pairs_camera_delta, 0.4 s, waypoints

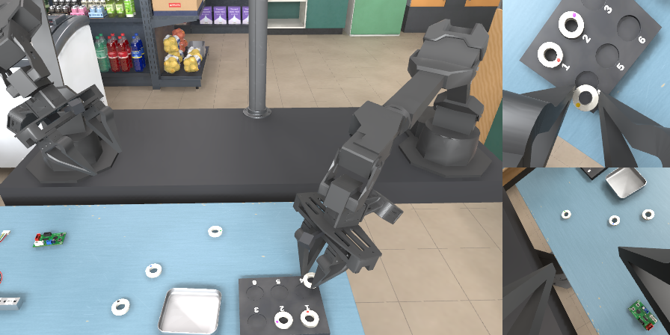R -245 -16 617, 54 77 34, -32 57 -76, 66. L 94 165 572, -23 87 44, -44 -49 75, 25. Camera 488, 0 -84 -55

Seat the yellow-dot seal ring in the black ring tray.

L: position x=-5 y=+6 z=+1 rotation rx=+0.0 ry=-0.1 rz=-0.1 grip=-4
